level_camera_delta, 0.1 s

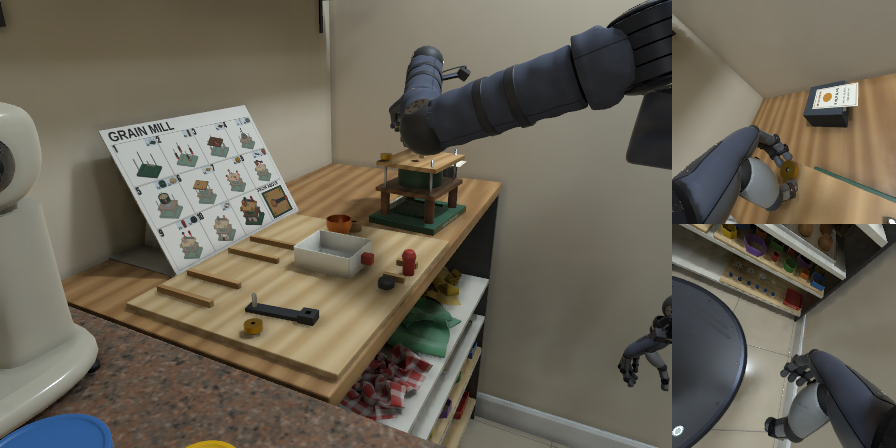R 780 820 1004, 24 93 -28, -60 37 70, 60, tips 15 9 125, 21 84 126, 4 85 125, -12 85 122, -28 87 109. L 189 238 1217, 1 100 0, 24 0 -97, 25, tips 15 -26 124, 24 -68 126, 6 -66 125, -9 -41 59, -21 -40 53. Camera 1308, 0 35 94, 100 1 0

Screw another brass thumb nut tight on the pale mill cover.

R500500500500500500499t500500500i500499500m500499500r500500500l500500500 L500500500499444500497t500497501i499504500m500502501r499501508l500501506
